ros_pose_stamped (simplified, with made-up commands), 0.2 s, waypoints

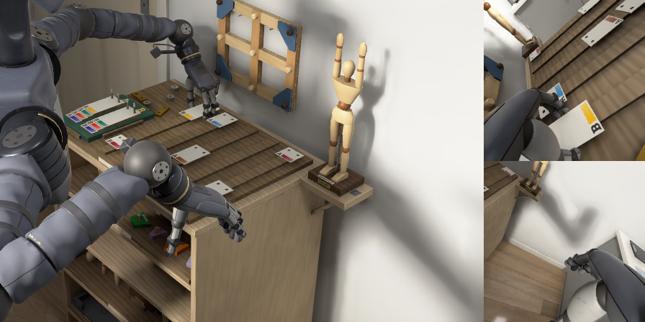R 341 -360 257, 0 0 -100, 94 34 0, 96, tips 15 -12 123, 21 106 124, 4 106 125, -13 107 122, -28 104 102. L 507 523 30, 0 0 -100, -49 87 0, 51, tips 15 -14 125, 24 -80 125, 6 -80 125, -10 -40 61, -21 -40 55. Base. Camera 126 -1453 1109, 21 82 -53, 97 -23 4
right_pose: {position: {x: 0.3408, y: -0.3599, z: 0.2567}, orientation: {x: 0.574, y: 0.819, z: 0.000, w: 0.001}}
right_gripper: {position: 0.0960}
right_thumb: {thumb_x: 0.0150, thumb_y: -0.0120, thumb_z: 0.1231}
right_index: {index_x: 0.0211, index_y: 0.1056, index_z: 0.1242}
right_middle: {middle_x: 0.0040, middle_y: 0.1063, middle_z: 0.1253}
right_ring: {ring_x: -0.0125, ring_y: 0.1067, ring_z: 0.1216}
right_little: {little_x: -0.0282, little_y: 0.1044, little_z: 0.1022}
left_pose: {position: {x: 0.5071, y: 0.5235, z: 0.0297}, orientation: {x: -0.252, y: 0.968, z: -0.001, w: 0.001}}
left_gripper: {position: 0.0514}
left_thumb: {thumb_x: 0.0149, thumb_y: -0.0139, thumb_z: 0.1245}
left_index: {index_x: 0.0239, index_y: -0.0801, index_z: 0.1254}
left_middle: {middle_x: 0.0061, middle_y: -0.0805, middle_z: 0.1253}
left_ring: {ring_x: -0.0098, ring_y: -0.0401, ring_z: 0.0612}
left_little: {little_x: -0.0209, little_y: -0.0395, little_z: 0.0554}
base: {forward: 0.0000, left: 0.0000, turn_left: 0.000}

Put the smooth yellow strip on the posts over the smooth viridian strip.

right_pose: {position: {x: 0.3410, y: -0.3597, z: 0.2567}, orientation: {x: 0.574, y: 0.819, z: 0.000, w: 0.001}}
left_pose: {position: {x: 0.5073, y: 0.5236, z: 0.0291}, orientation: {x: -0.252, y: 0.968, z: 0.000, w: 0.000}}
left_gripper: {position: 0.0364}
left_thumb: {thumb_x: 0.0159, thumb_y: -0.0261, thumb_z: 0.1234}
left_index: {index_x: 0.0235, index_y: -0.0727, index_z: 0.1246}
left_middle: {middle_x: 0.0056, middle_y: -0.0739, middle_z: 0.1243}
left_ring: {ring_x: -0.0098, ring_y: -0.0401, ring_z: 0.0582}
left_little: {little_x: -0.0209, little_y: -0.0395, little_z: 0.0534}
